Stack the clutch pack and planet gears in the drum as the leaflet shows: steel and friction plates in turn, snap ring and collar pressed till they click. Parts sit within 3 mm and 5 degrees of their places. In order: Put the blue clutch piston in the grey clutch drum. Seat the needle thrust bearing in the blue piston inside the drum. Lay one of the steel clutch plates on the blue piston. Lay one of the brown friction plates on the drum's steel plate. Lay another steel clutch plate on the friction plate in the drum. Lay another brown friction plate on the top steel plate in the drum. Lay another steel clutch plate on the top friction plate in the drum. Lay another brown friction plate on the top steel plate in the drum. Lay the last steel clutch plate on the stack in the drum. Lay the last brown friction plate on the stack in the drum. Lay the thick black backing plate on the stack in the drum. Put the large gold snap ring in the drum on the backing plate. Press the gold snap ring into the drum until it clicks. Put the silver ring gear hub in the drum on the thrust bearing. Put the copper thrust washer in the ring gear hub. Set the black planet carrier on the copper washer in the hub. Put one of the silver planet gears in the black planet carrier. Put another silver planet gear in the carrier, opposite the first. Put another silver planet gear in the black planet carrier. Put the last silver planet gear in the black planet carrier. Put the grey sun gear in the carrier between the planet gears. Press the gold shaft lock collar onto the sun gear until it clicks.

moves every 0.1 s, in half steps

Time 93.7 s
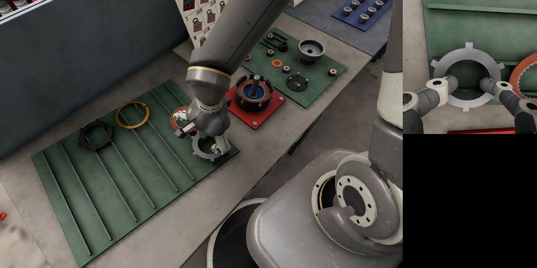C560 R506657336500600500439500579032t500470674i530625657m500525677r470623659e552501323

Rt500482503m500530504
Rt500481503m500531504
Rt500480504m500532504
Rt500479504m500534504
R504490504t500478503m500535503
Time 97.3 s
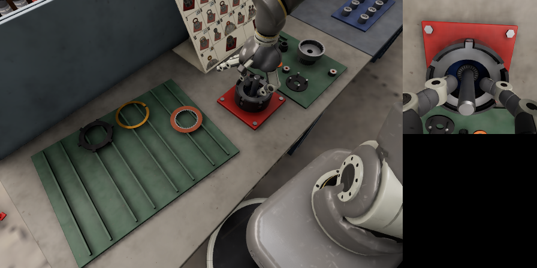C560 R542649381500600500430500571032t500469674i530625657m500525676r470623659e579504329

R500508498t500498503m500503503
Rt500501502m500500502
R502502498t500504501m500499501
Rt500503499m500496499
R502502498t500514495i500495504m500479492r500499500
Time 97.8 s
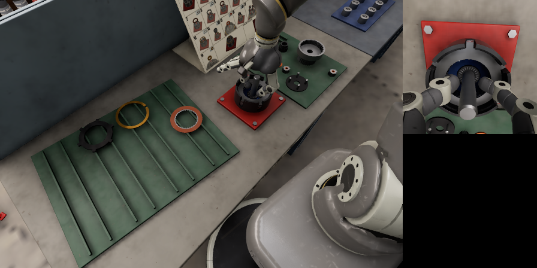C560 R543650380500600500430500571026t500473676i530625657m500522678r470622660e579504330

R502502498t500522491i500493506m500467485r500496503
Rt500501501i500501500m500504502r500505496
Rt500497502m500508503r500505496
Rt500496503m500509503r500505496
Rr500505496
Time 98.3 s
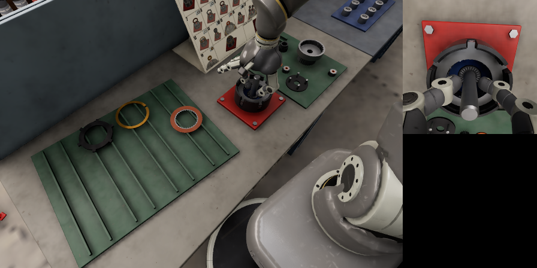C560 R543650380500600500430500571025t500475676i530624657m500523678r470621660e579504330

Rt500499500m500501500
R498498500
R498482500t500501499m500498499r500503497
R500462500
R502440500m500499500r500503497
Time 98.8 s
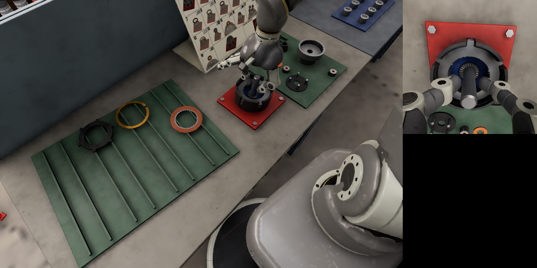C560 R543644380500600500430500571024t500475676i530624657m500523678r470622659e579502326

R500424500
R494424498
R486436495
R463460488498502500500
R435484478498504500500
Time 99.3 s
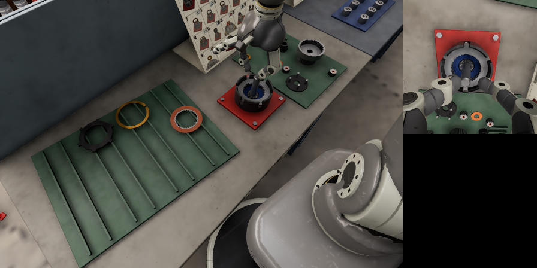C560 R537628378500600500430500572024t500475676i530624657m500523678r470622659e577495314

R416508469498506500500e477506515
R404528465500508500500e472514533
R402540465500506500500
R400544463500506500500
R402546463500506502500
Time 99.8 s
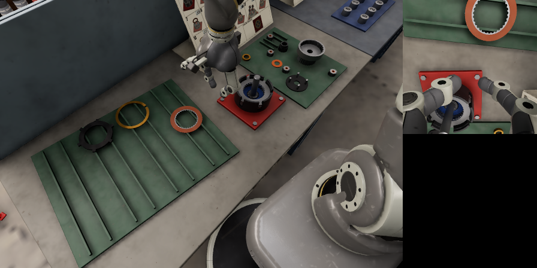C560 R510638368501600500435501576024t500475676i530624657m500523678r470622659e567499322

R404548463500506502500
R410550467502506502500
R416552469502504502500t500502500m500497500r500503497
R437544477500504502500m500496499r500502498
R463536486t500510497i500496504m500485494r500500499
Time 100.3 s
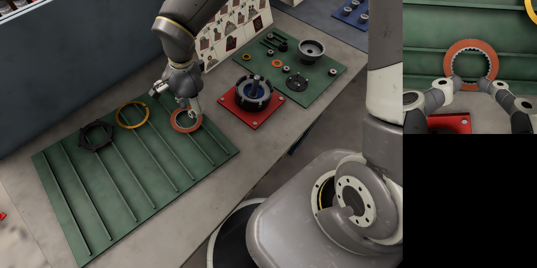C560 R488651360501600499439501579020t500477676i530624657m500520678r470621660e550508333

R486522493t500501500i500501500m500498500r500503497
R496506498t500509497i500497503m500487495r500502498
Rt500498501i500501498m500505503r500506495
Rt500499501m500505502r500503497
R500502502t500497502i500503497r500505496
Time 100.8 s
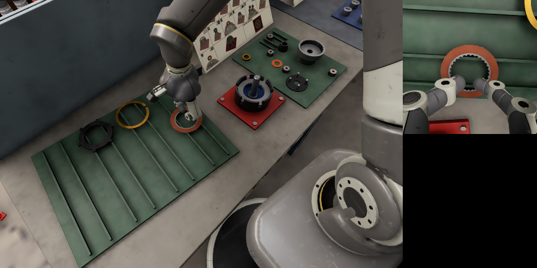C560 R487653359500600500439500579011t500481675i530621660m500515677r470621660e548510334

R500514502i500503497r500504496e497508510
R500528502502500500500i500503497e491516518
R500532502i500503497
R500530500t500497500i500503497m500503500r500505496
R498518500t500489500i500503497m500511500r500503497
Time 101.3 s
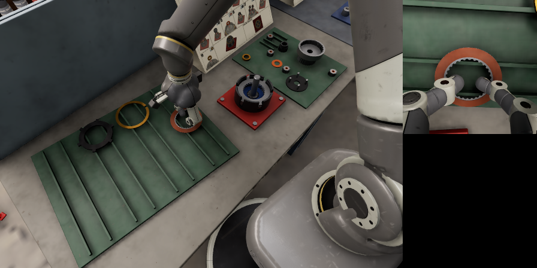C560 R487660360500600500439500579018t500478676i530618662m500520678r470623658e545513337

Rt500488500i500503497m500512500r500503497
R500500502i500503497m500511500
R500500502t500491500m500510501
Rt500491501m500511502
R500502502t500491501m500512503
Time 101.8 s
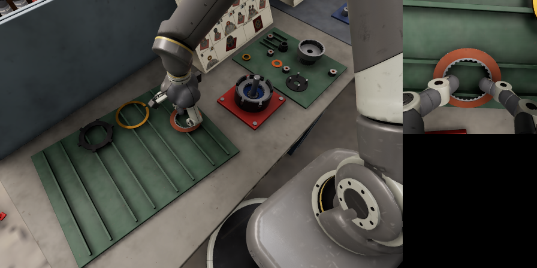C560 R487660360500600501439499579029t500472675i530616665m500523676r470625657e545514338

R500502502t500490501m500514503
R498502502t500489502m500516504
R498500502t500489502m500518504
R500496500t500488502m500519504
R500492500t500487503m500521504
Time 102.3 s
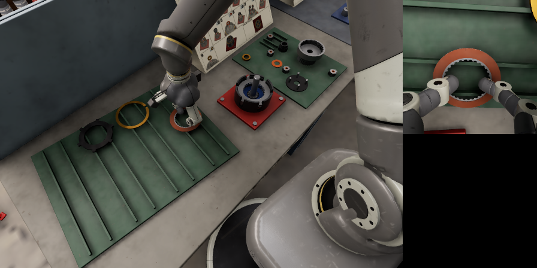C560 R487659361500600501439499579029t500471674i530616665m500523676r470625657e545514338

R500488500t500486503m500523504
R500486500t500485503m500524504
R500486500t500484503m500526504
R500490500t500483504m500527505
Rt500482504m500529505
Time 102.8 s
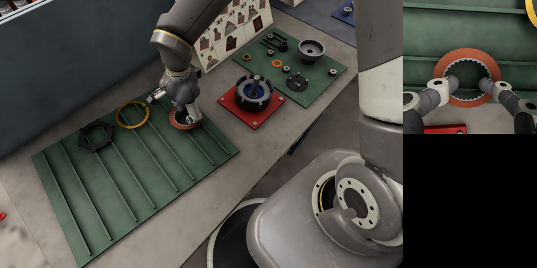C560 R486656361500600500439499579029t500472675i530616665m500524676r470625657e546512336

Rt500481504m500531505
Rt500480503m500532504
Rt500479503m500533504
Rt500478503m500535504
Rt500477503m500536504
R506486500t500475503m500538504
R516468505t500474503m500539503
R537450514500502500500t500473503m500541503
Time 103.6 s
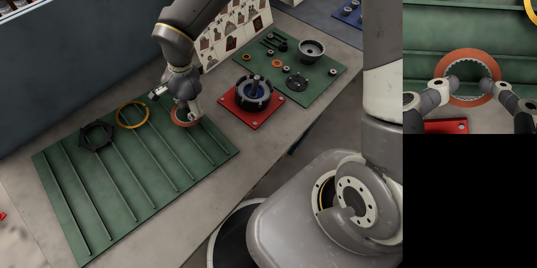C560 R488653361500600501439500579029t500472675i530616665m500524677r470625657e548510335

R563440523498504500500m500542503
R583440528498504500500t500472503m500543503
R592444533498504500500t500471502m500545502
R596448535500504498500m500546502
R598452535500504498500t500470502m500547501e554474457
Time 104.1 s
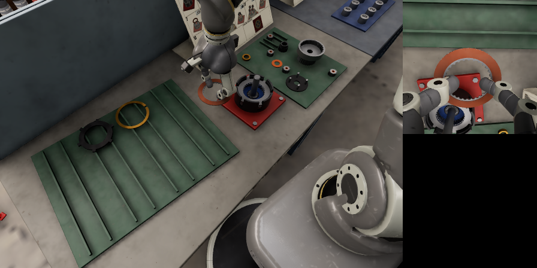C560 R513636370500600501442499582029t500472674i530616665m500524677r470625657e564499323

R600454535498504500500t500469503m500549501
R600458535498504500500t500468503m500550501
R594470533498504498500m500552501
R588484531498506498500t500467503m500553500
R567508526m500554500
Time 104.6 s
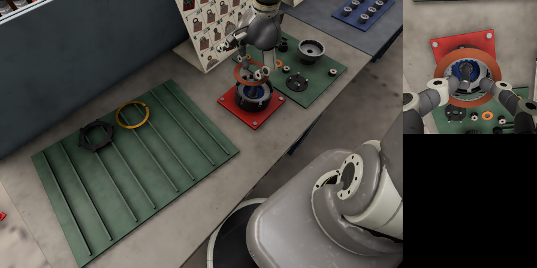C560 R539628379500600500446500584029t500472674i530616665m500524677r470625657e576495313

R541532514t500466503
R518550507t500465503m500554500
R504556502
R500552500t500464503
R500546500t500463503e504518530
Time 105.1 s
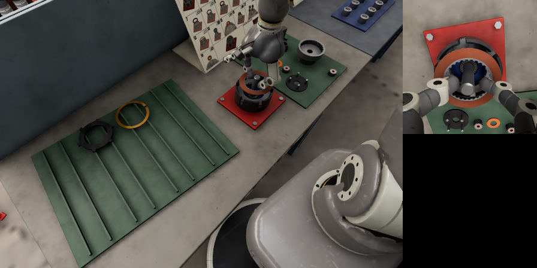C560 R543642381500600499446501584029t500472674i530616665m500524677r470625657e578500323

R500530500e505512520
Rt500462503e502504506
hold
Rt500461502
hold
R500500500t500460502
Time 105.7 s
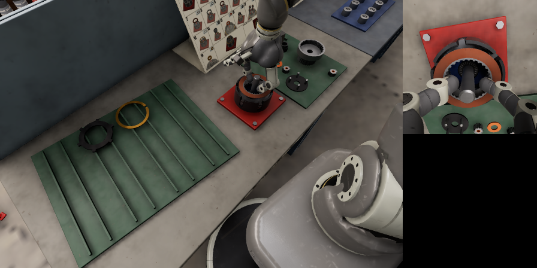C560 R543644381500600499446500584029t500471674i530616665m500524677r470625657e579502325

hold
R498502498502500500500
R500506498t500460502
R500510500
R500512500
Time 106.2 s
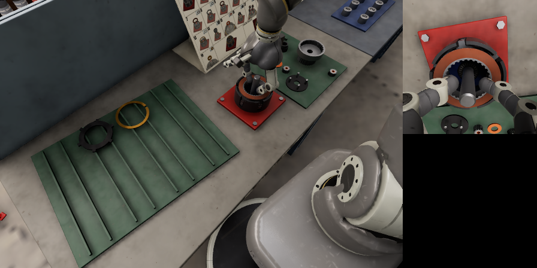C560 R543646381500600500446500584029t500471674i530616665m500524677r470625657e578502326

R500512500
R500510498
R500510500t500478504i500509492m500529505
R500508500t500496503m500506503
Rt500500502m500501502
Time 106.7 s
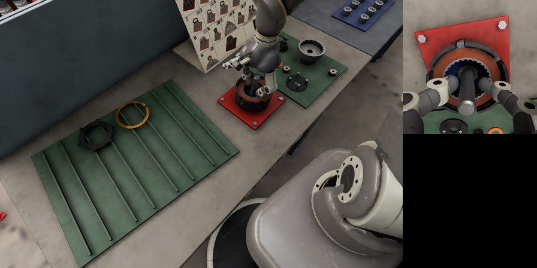C560 R542649381500600500446500584028t500471675i530619662m500523677r470625657e578503328

R502502498t500502501m500499501
R502502496t500504501
R502504498t500502500m500495499
R502504498t500512496i500502498m500479492r500495505
Rt500522491i500498502m500466484r500493506
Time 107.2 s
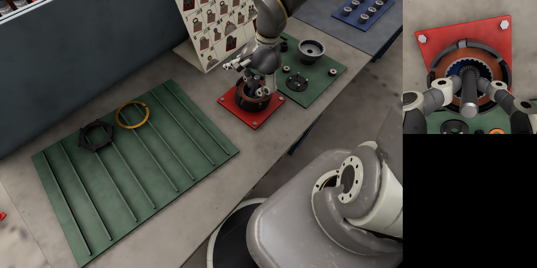C560 R543650380500600501446500584016t500478674i530619662m500517676r470623658e578504328

Rt500501501i500503497m500504502r500501500
R500498498t500497502m500507502
Rm500508502
Ri500506494m500505501
Rm500501500
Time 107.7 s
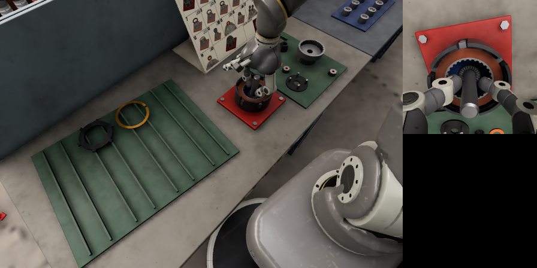C560 R543649380500600500446500584024t500476676i530618662m500523678r470624657e578503328

R500490500m500499500
R500470500m500498500
R500448500
R500430500
R496428498500498500500
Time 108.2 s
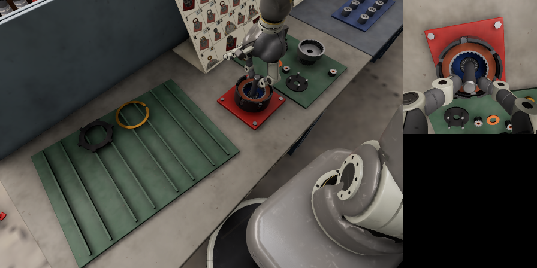C560 R543637380500600501446499584022t500476676i530619662m500522678r470625657e578499320

R486440495498494500500
R467458488498488500500t500493500m500507500
R437476477500476498500t500485500m500516500e485494489
R412490465502466496500t500477500m500523500
R400504461502462498500t500473500m500527500
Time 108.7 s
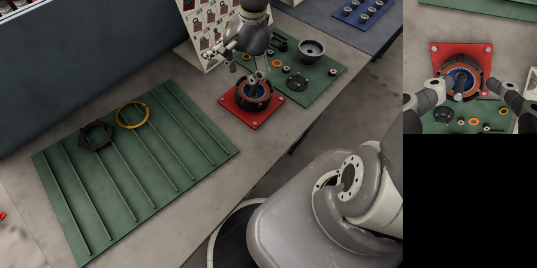C560 R527629374501600502429500571055t500460676i530619662m500539678r470625657e574495313

R394512460502460498500t500471500m500528500
R396516460502460498500t500477499m500522499
R394518458502460498500t500485499m500513499
R394518458502458500500
R396518458504458500500m500502500e458522536
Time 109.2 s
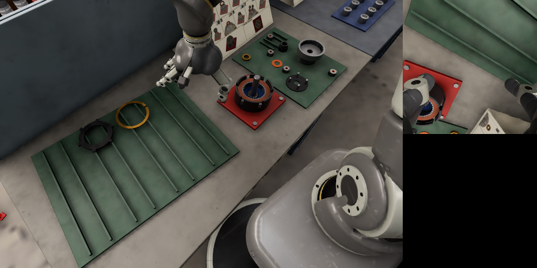C560 R498633362502600505407501537106t500434676i530619662m500564678r470625657e562499321

R396516460504460500500
R396516458504460500500
R394518458504460500500
R394518458504460502500
R396518458504460502500
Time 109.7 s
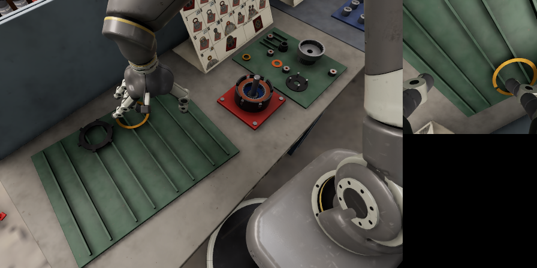C560 R471638352501600508400501503108t500434676i530619662m500565678r470625657e546507330

R398518458504458502500e437540521
R396518458504458502500
R396516460504460502500
R396516458504460502500
R396518458504460502500
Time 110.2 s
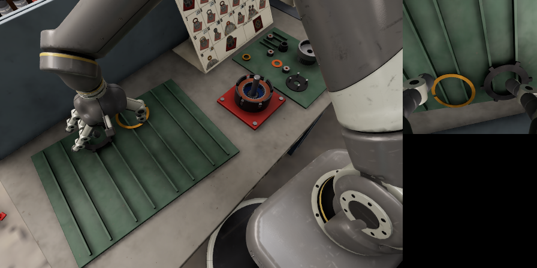C560 R439643339496599511408501460108t500434676i530619662m500565678r470625657e526519333

R396520460504460504500
R400522463502460504500e436552499
R406524463502462504500e438556497
R422528470504468504500e446550493
R447528479502480504500
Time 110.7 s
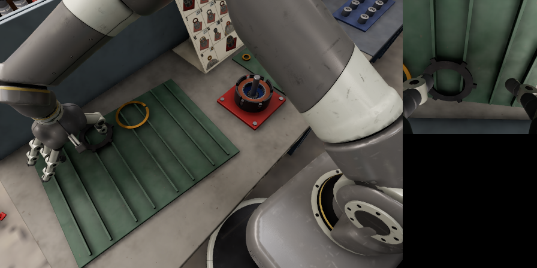C560 R414651329491599511427501432108t500434676i530619662m500565678r470625657e508534331

R473522489502490504500
R490510497
R498500500500498502500
hold
hold
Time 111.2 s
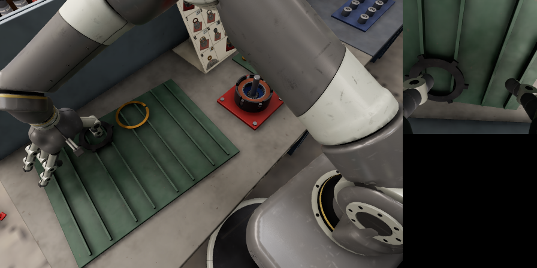C560 R411653328490599511429500429108t500434676i530619662m500565678r470625657e505537331

R486512507500512500500
R473524515500520500500
R475534513500518500500
R486532505500512502500
R502520494
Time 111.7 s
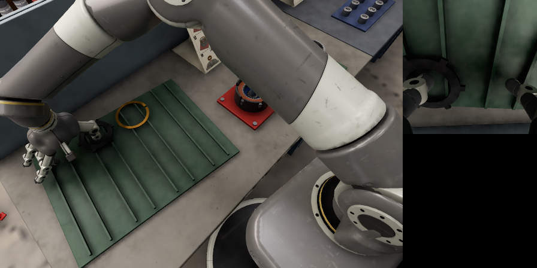C560 R407660331491599512420500439108t500434676i530619662m500565678r470625657e499543330

R517510481
R522502471
R526500467
R526500467
R526500467
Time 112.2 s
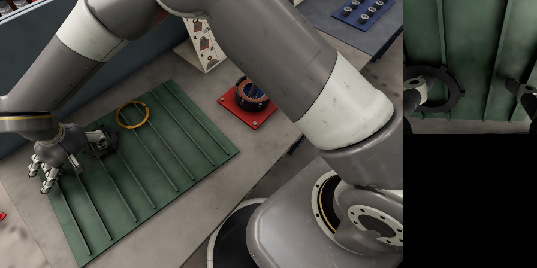C560 R413660323490599512421500439108t500434676i530619662m500565678r470625657e501539328

R524500469
R519496473e506490498
R511482487
R502468502t500496500m500503500
R505466518t500489500m500510500
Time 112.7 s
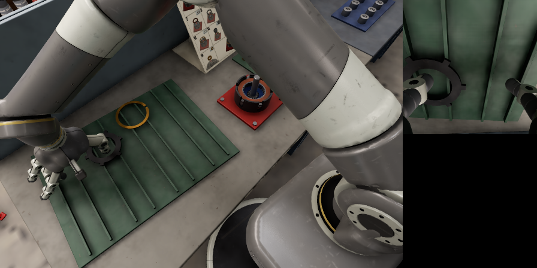C560 R416656319490599512421500439111t500432676i530619662m500566678r470625657e504534327

R514472533m500510500
R525482551
R535492562
R531498556
R524500541
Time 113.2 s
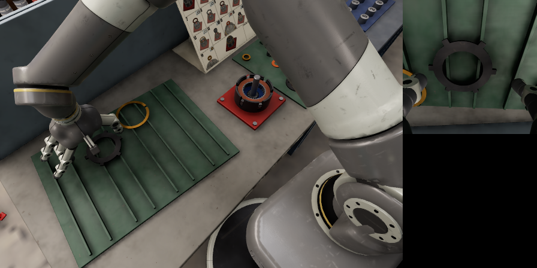C560 R423652333490599512421499439128t500423676i530619662m500575678r470625657e512530333

R513500521
hold
hold
hold
hold
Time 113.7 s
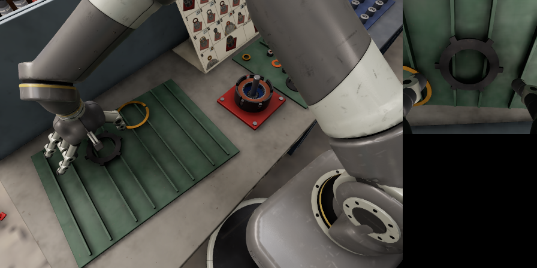C560 R424652334490599512421500439129t500423676i530619662m500575678r470625657e513530334

R502518496500502498500
R504536492500504498500e488520507
R502540494500504500500
R502532498
R502518498
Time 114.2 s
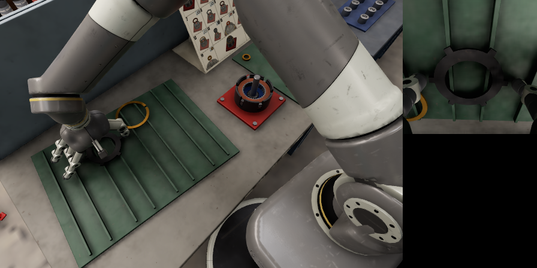C560 R425661333492599512419500441129t500423676i530619662m500575678r470625657e511534335

hold
hold
Rt500506500m500496500
Rt500507500m500495500
Rm500495500
Rt500498500m500495500
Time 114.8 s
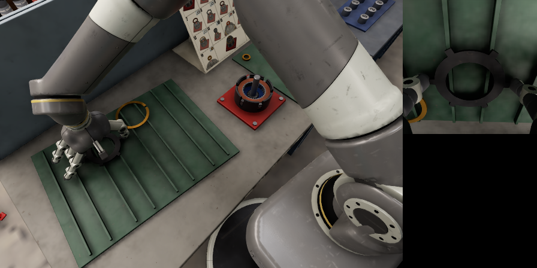C560 R425661333491599512419500441119t500427676i530619662m500569678r470625657e510534335

Rt500497500m500499500
Rt500509502i500504497m500482502r500497503
Rt500522502i500501500m500465500r500493506
Rt500533500i500496503m500451495r500493506
Ri500492507r500492506
R500498500t500532499i500492506m500452494r500492506
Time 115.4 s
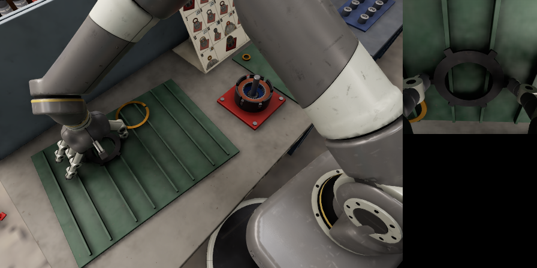C560 R425661333491599512419500441113t500429676i530614666m500566679r470616664e510534335

R500494500i500494504r500492506
R500490500t500529500i500495503m500456495r500492505
R500486500t500526500i500494504m500460496r500492505
R500484500t500523500i500494504m500464497r500492505
R500484500t500521501i500494503m500468499r500492505
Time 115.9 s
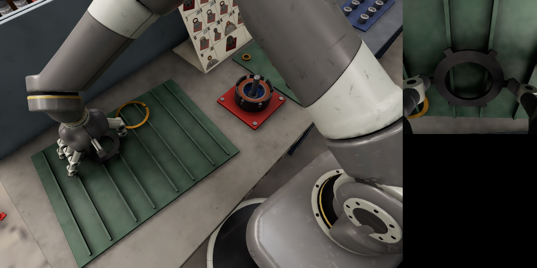C560 R425658333491599512419500441113t500429676i530606671m500566679r470606671e511533334

R500488500t500519501i500497501m500471499r500492504
Rt500518501i500499501m500474499
Rt500516501i500496502m500475499r500496502
Ri500496502m500476500r500496501
R502500500t500522501i500502499m500465498r500498501
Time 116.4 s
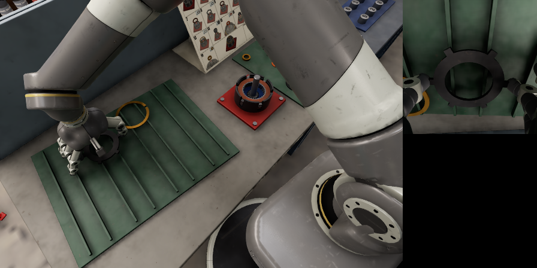C560 R425657333491599512419500441114t500429676i530599675m500566678r470595676e512532334

Rt500530500i500500499m500454495
R510490505t500532500i500500499m500452494
R524476509i500501499m500452494r500499500
R549466519500498500500i500497501
R578462530500496500500i500495502
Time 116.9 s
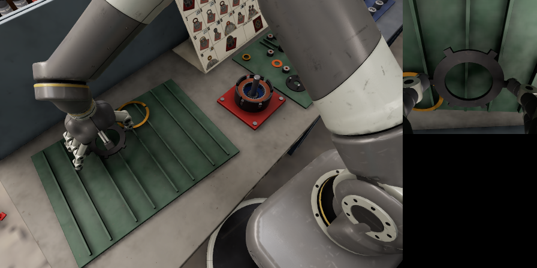C560 R433652336491599512420500440113t500429676i530600674m500565678r470594676e517527335

R600464539
R610468542498496500500e594450511
R612472542e596456507
R612472544500496498500e594456497
R610472544500496498500
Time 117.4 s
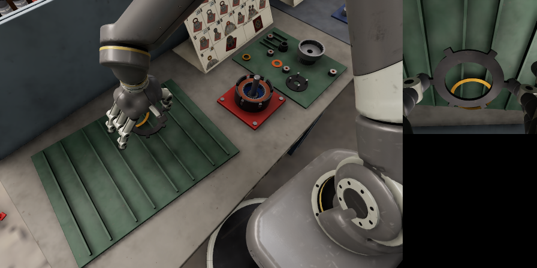C560 R460644347490599512422500437113t500429676i530596676m500565678r470595676e543513336

R612474544500496498500
R612476544498496498500
R608474542
R606474542500496498500
R608474542500496498500e555462443
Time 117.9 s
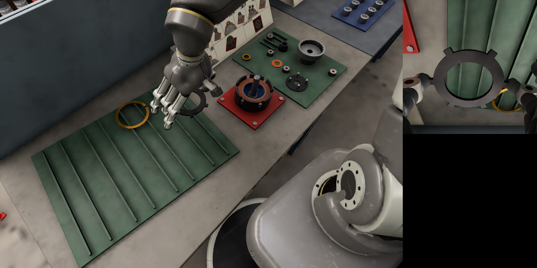C560 R494637360490599511425500434113t500429676i530596676m500565678r470595676e567503328

R610474544498496500500e532458426
R610474544e520462425
R610474544500498498500e521474437
R608476544500496498500e533484454
R606480542500496498500e540492470
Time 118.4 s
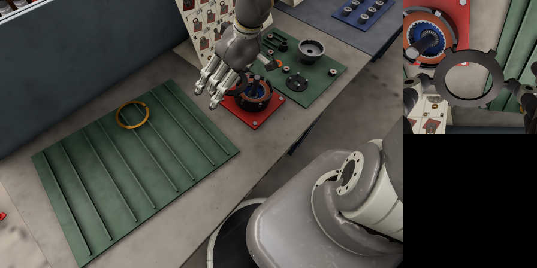C560 R524630372489599510427499431113t500429676i530596676m500565678r470595676e576494310

R606486542500496498500
R594500537
R569520526500498498500
R539536514
R514550507
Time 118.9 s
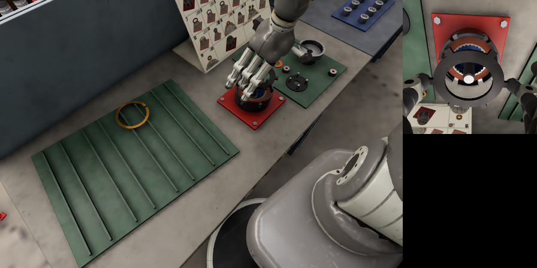C560 R543633379489599510429499430113t500429676i530596676m500565678r470595676e586496311

R502556500
R498552498
R498538498
R498518498
hold
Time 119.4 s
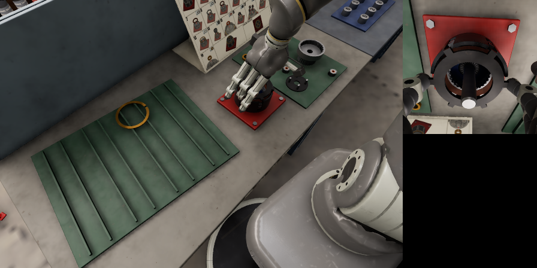C560 R543645379490599510429500430113t500429676i530596676m500565678r470595676e586500321

R500498500
hold
hold
R500500500
R498504500500498500500
R498508500
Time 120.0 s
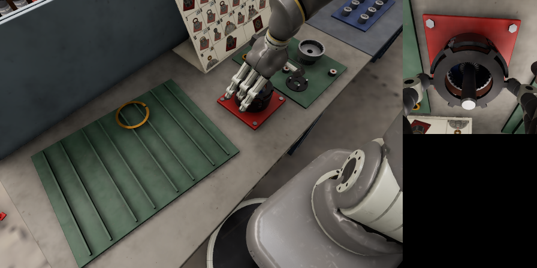C560 R543646380490599510430500429113t500429676i530596676m500565678r470595676e586501321

R500510500
R500512500
R500512500
R500512500
R500510500t500519501m500471499
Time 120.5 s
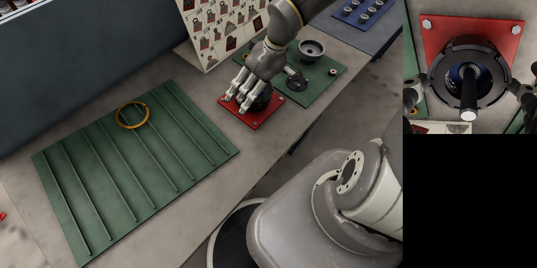C560 R543650380490599510430500429113t500429676i530596676m500565678r470595676e586502324

R500506500t500503501m500495501
Rt500499500m500501500
Rt500498500m500502500
Rt500497500m500503500
hold
